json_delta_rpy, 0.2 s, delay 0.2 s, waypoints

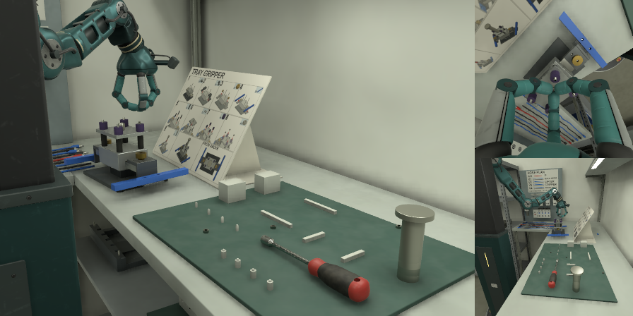R 387 -405 178, 0 0 -100, -37 93 0, 5, tips 0 -11 136, 9 5 136, -9 5 136. Base. Camera -711 -10 361, 82 -51 -26, -53 -85 0

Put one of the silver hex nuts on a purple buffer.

{"arm": {"position": {"x": -1.7, "y": 1.1, "z": -6.0}, "rotation": {"roll": 0.2, "pitch": 0.0, "yaw": -0.3}, "grip": 0.00, "thumb": {"thumb_x": 0.0, "thumb_y": 1.6, "thumb_z": -1.2}, "index": {"index_x": -2.8, "index_y": -2.9, "index_z": -2.4}, "middle": {"middle_x": 3.0, "middle_y": -3.0, "middle_z": -2.3}}, "base": {"forward": 0.6, "left": 0.0, "turn_left": 0.0}}
